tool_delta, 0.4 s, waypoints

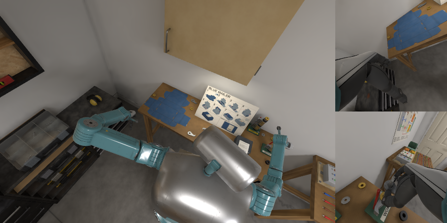R 870 1007 423, 17 92 37, 92 -1 -40, 17, tips 18 25 107, 18 68 108, 7 45 62. L -215 957 557, -2 98 -17, -11 -17 -98, 96, tips 15 12 123, 21 -106 124, 4 -106 125. Base. Camera 1149, 3 82 57, 100 -4 0

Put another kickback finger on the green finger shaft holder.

R475499555501500500485t500513495i502485493m500499500 L500499500 B500500500
